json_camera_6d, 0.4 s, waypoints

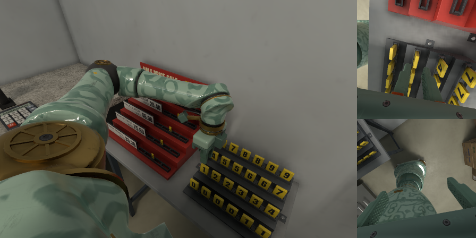R 286 147 16, 0 78 62, 56 51 -65, 110. L 89 120 555, 0 79 62, 62 -48 62, 22. Base. Head 56 38. Camera 552, 0 -78 -62
{"right": {"position": [0.286, 0.147, 0.016], "rotation": [0.829, -0.346, 0.439, 0.559, 0.515, -0.650], "gripper": 0.110}, "left": {"position": [0.089, 0.120, 0.555], "rotation": [-0.782, -0.384, 0.491, 0.623, -0.482, 0.616], "gripper": 0.022}, "base": [0.000, 0.000, 0.000], "head": [0.979, 0.669]}

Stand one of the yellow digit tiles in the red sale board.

{"right": {"position": [0.286, 0.147, 0.016], "rotation": [0.829, -0.346, 0.439, 0.559, 0.515, -0.650], "gripper": 0.110}, "left": {"position": [0.089, 0.157, 0.583], "rotation": [-0.782, -0.385, 0.490, 0.623, -0.482, 0.616], "gripper": 0.022}, "base": [0.000, 0.000, 0.000], "head": [0.977, 0.669]}
